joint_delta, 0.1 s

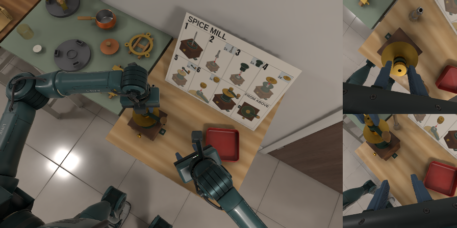R joints 72 46 -63 122 -101 79 14, 429 -84 211, 27 42 -87, 85 -53 1, 46. L joints 83 29 -76 92 -95 101 94, 486 111 181, 0 0 -100, 53 -85 0, 34. Torso joints 424. Base. Camera 304 -106 927, 27 17 -95, 52 -86 0

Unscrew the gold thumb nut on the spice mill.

L504503493503502493222500 B500500500
